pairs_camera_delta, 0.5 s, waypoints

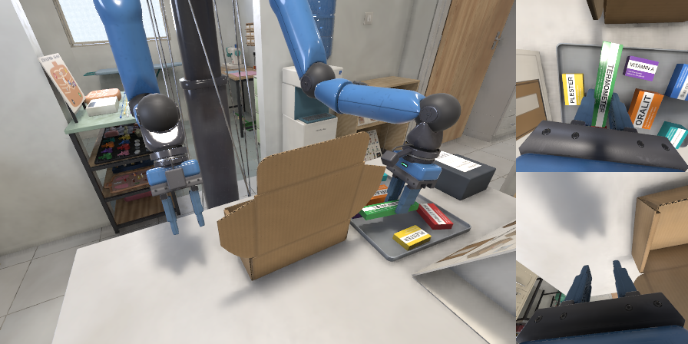R -142 104 498, 22 97 12, 92 -25 32, 40. L 337 77 596, -8 87 48, -21 -49 85, 28. Base. Camera 1234, -5 -86 -51

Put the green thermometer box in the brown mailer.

R: position x=+1 y=+0 z=+0 rotation rx=+0.0 ry=+0.0 rz=+0.0 grip=+1 | L: position x=-68 y=-55 z=+12 rotation rx=-0.3 ry=+0.0 rz=-0.1 grip=-28 | base forward=+0 left=+0 turn_left=+0.0
